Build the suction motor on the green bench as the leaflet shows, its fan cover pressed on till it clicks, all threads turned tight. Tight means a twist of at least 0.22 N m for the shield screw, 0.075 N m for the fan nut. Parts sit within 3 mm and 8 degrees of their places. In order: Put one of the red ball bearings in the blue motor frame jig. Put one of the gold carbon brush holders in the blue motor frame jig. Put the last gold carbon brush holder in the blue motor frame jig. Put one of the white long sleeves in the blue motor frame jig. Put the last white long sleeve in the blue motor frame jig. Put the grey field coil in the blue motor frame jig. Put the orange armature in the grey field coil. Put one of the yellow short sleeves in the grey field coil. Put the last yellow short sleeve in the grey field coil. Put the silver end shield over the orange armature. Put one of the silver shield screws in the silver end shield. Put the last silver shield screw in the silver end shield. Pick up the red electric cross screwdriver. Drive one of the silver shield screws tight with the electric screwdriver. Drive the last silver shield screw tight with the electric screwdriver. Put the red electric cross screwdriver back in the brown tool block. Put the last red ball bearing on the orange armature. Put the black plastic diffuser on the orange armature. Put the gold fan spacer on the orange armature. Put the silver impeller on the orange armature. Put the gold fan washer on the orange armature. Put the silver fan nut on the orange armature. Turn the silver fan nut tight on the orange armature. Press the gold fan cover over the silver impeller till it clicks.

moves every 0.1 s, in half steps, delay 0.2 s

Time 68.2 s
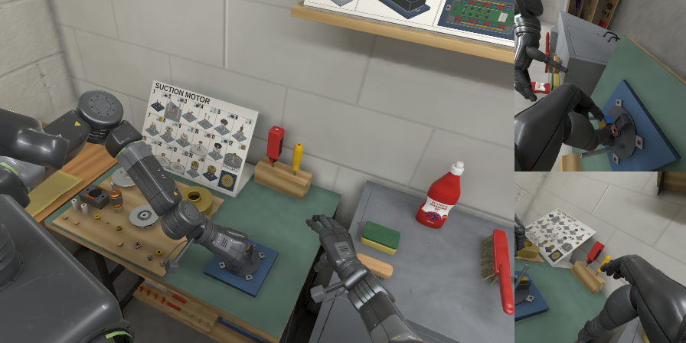C540 R547681399476576560484436575096t515488623i521606624m504606625r487607622l472604602e553618289 L498701400521586546410500543003t516466624i516443626m507455563r490457556l478458551e413616430

L497498499500500500500
hold
hold
hold
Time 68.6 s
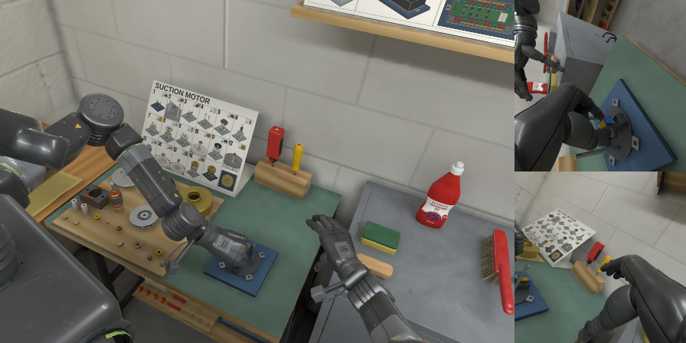C540 R546681399476576560484436575096t515488623i521606624m504606625r487607622l472604602e553618289 L498703401521587545410500543003t516466625i516442626m507455563r490457556l478458551e413618430

L498502501500504500500
L499504503502506499500
L499506503502506499500
L498504501500504500500
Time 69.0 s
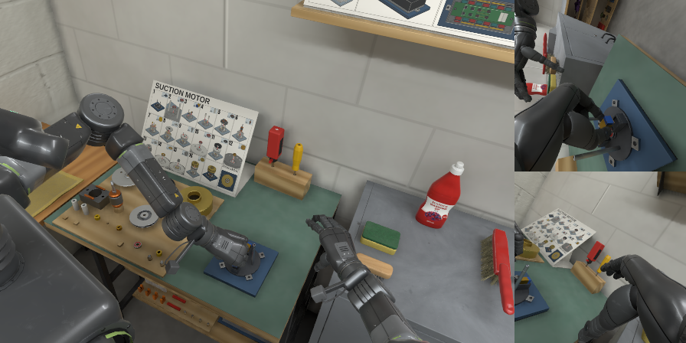C540 R547681399476576560484436575096t515488623i521606624m504606625r487607622l472604602e553618289 L498703401522587545410500544003t516466625i516442626m507455563r490457556l478458551e413618430

L498502501
L498500501500502500500
hold
hold
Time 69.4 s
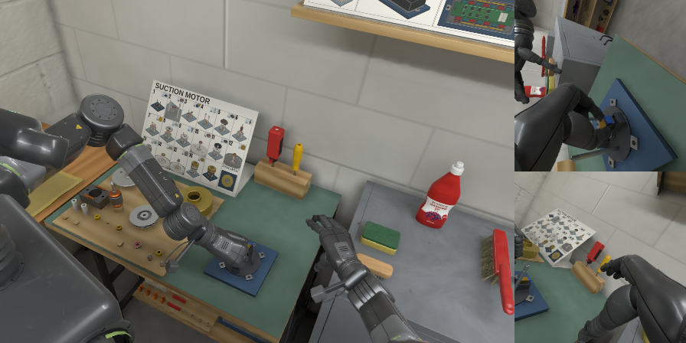C540 R546681399476576560484436575096t515488623i521606624m504606625r487607622l472604602e553618289 L498705401523587545411500546003t516466625i516442626m507455563r490457556l478458551e413618430

hold
L498502496t500488496
L498506496503498501500
L499508498
L498508501
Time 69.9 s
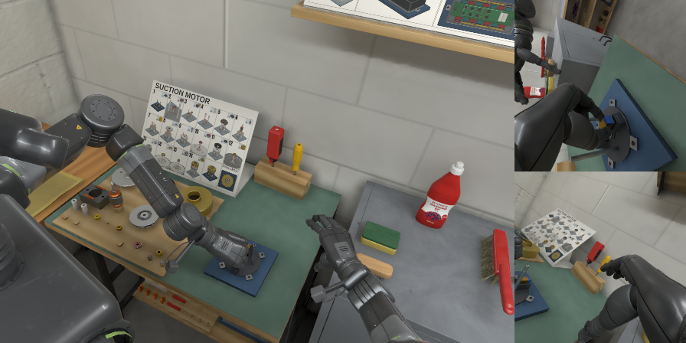C540 R546681399476576560484436575096t515488623i521606624m504606625r487607622l472604602e553618289 L498705401523587545412499547003t516466625i516442626m507455563r490457556l478458551e413619430

hold
hold
L497498499
hold
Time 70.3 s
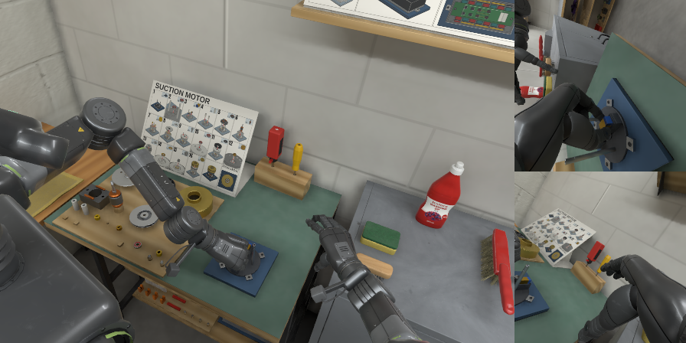C540 R546681399476576560484436575096t515488623i521606624m504606625r487607622l472604602e553618289 L498707401522586546411499546003t515466624i516442626m507455563r490457556l478458551e414620430

hold
Lt500494498i501506498
Lt501500500i500501500
Lt500501500i500499500
Lt500501500i500498500
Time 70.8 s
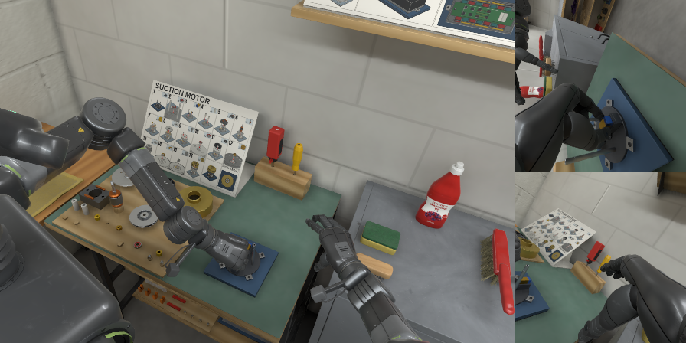C540 R546681399476576560484436575096t515488623i521606624m504606625r487607622l472604602e553618289 L498707401522586546411499546003t515467624i516442626m507455563r490457556l478458551e414620430

Lt500502500i500498500
Lt500502500i500497500
Lt500504500i499494500m500502503r500501504l501502502
Lt499502500i499496500m500501503r500501503l500501503
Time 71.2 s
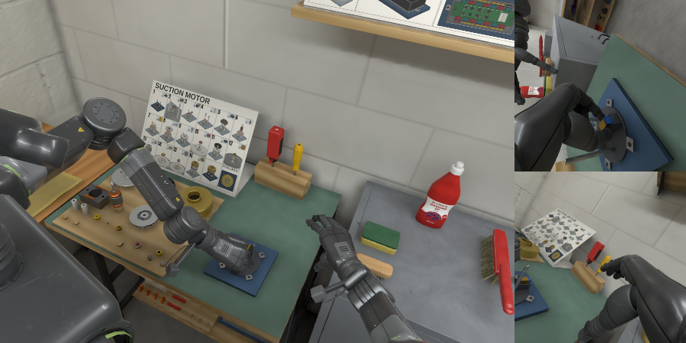C540 R546681399476576560484436575096t515488623i521606624m504606625r487607622l472604602e553618289 L498707401522586546411499546007t516469625i516440626m507455563r490457556l478458551e414620430

Lm500501507r500502507l501502506
Lt500499500r500501504l500501504
hold
Lm499500502r500500502l500500502
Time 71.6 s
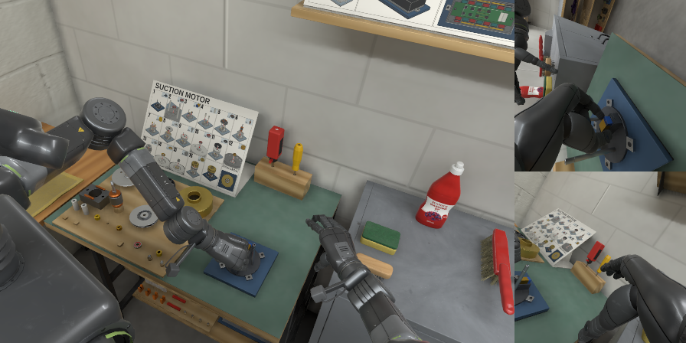C540 R546681399476576560484436575096t515488623i521606624m504606625r487607622l472604602e553618289 L498707401522586546411499546011t515472625i515435626m507456568r490459561l479460555e414620430

Lm499500502r500500502
Lr500500502
Lm500500502r500500502l500500501
L497496499t500501500i500499500m500500502
L497486499t500503500i500497500m500500502
L496472500m500500502l501500501
L485450506
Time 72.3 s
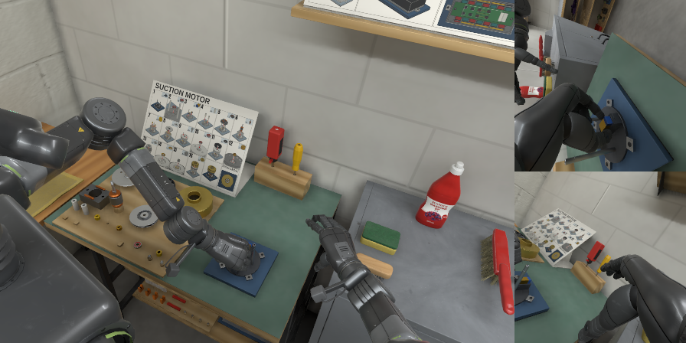C540 R546681399476576560484436575096t515488623i521606624m504606625r487607622l472604602e553618289 L498707401522586546411499546010t515471625i515435626m506457572r490459565l478460559e414620430

L470438512l501501501
L448446522492494502500e448448513
Re499496503 L429464528484486504500e431456515
L410474536482482505500e412466514
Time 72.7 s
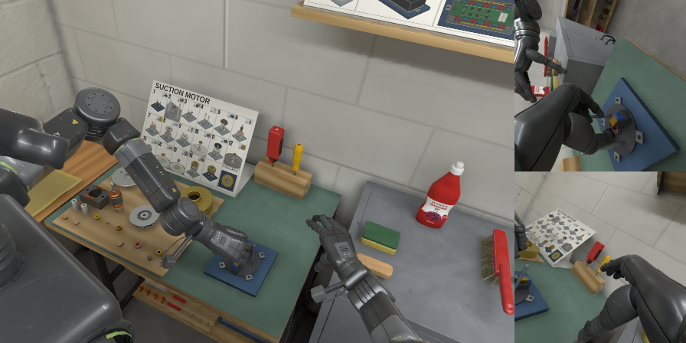C540 R547681399476576560484436575096t515488623i521606624m504606625r487607622l472604602e553618289 L496698402523586546411499546014t515473625i515433626m506457574r490459566l479461560e410613431

L399478540482482505500
L393476543482482505500e373486511
L393478543482482505500e364502502
L392480544483482507500e352514493
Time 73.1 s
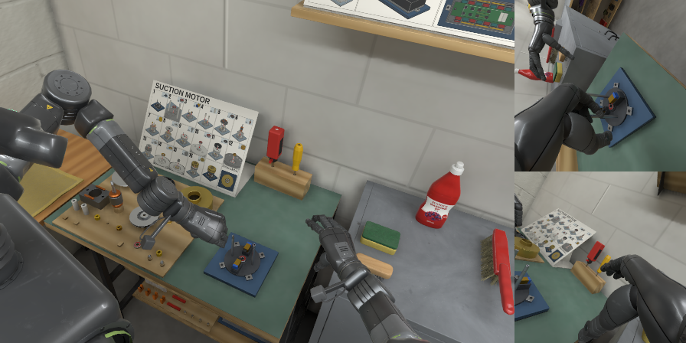C540 R546681399476576560484436575096t515488623i521606624m504606625r487607622l472604602e553618289 L479693408516591538407501537014t515473625i515433626m506457574r490459566l479461560e393606435

L391480547483482507500e353518478
L393482546483482507500e355526466
L392484544482482505500e364528452
L392490544482482505500e370536442
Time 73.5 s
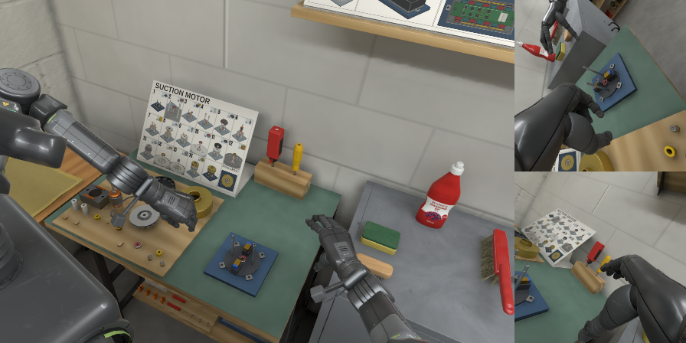C540 R546681399476576560484436575096t515488623i521606624m504606625r487607622l472604602e553618289 L458689417508596528403501525014t515473625i515433626m506457574r490459566l479461560e364608433

L392490544482482505500e377532435
L392494544481482503500
L392494544482484501500
L390496545481482499500
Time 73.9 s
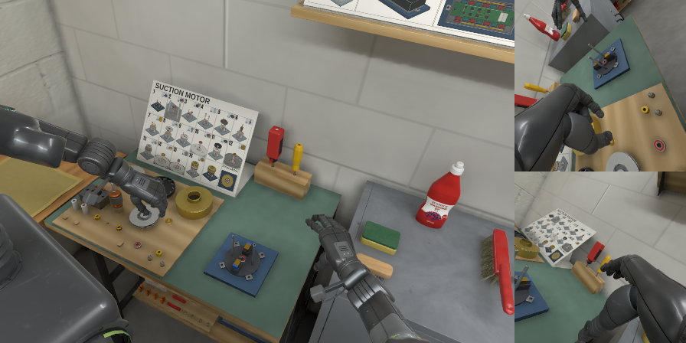C540 R546681399476576560484436575096t515488623i521606624m504606625r487607622l472604602e553618289 L436687425502599517401500512014t515473625i515433626m506457574r490459566l479461560e337615422

L390500545481482499500
L392502544482482501500
L393504543482484501500
L390506545480482502500e468524447
